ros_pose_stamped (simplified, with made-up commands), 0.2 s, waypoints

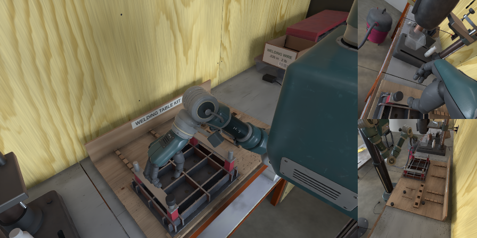R 325 159 266, 0 5 -100, 32 95 4, 40, tips 15 19 124, 24 74 125, 6 74 126, -10 40 66, -22 39 59. Base. Camera 25 371 749, 58 -53 -62, -70 -71 -6
pose: {position: {x: 0.3247, y: 0.1595, z: 0.2659}, orientation: {x: -0.162, y: -0.986, z: -0.023, w: 0.006}}
gripper: {position: 0.0402}
thumb: {thumb_x: 0.0152, thumb_y: 0.0192, thumb_z: 0.1244}
index: {index_x: 0.0237, index_y: 0.0744, index_z: 0.1254}
middle: {middle_x: 0.0061, middle_y: 0.0745, middle_z: 0.1256}
ring: {ring_x: -0.0096, ring_y: 0.0398, ring_z: 0.0657}
little: {little_x: -0.0215, little_y: 0.0390, little_z: 0.0592}
base: {forward: 0.0000, left: 0.0000, turn_left: 0.000}

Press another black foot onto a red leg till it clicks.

pose: {position: {x: 0.3247, y: 0.1597, z: 0.2668}, orientation: {x: -0.162, y: -0.986, z: -0.023, w: 0.006}}
gripper: {position: 0.0404}
thumb: {thumb_x: 0.0153, thumb_y: 0.0184, thumb_z: 0.1244}
index: {index_x: 0.0235, index_y: 0.0745, index_z: 0.1254}
middle: {middle_x: 0.0061, middle_y: 0.0750, middle_z: 0.1251}
ring: {ring_x: -0.0096, ring_y: 0.0402, ring_z: 0.0653}
little: {little_x: -0.0209, little_y: 0.0390, little_z: 0.0586}
base: {forward: 0.0000, left: -0.0001, turn_left: 0.000}
